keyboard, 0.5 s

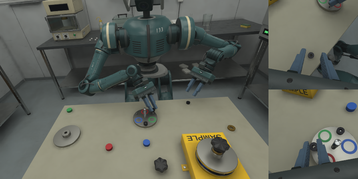R 54 505 558, 40 74 -53, -80 0 -61, 18. L 261 478 636, -53 79 -30, -50 0 86, 36. Base. Camera 552, -4 57 82, 100 8 0

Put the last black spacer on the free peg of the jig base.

R> f16 x10 L> a10 f51 s4
